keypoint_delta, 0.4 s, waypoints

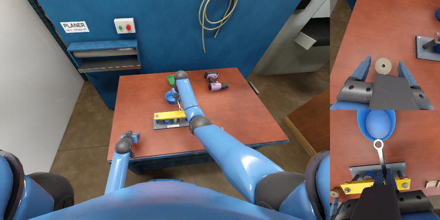R 93 695 561, 0 100 0, 98 0 20, 13. L -218 770 335, -5 77 64, 100 0 8, 78. Base. Head 0 55. Camera 845, 0 82 57, 100 0 0

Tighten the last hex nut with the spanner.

R416499490512500512485501487 L500500500 B500500499 E497500
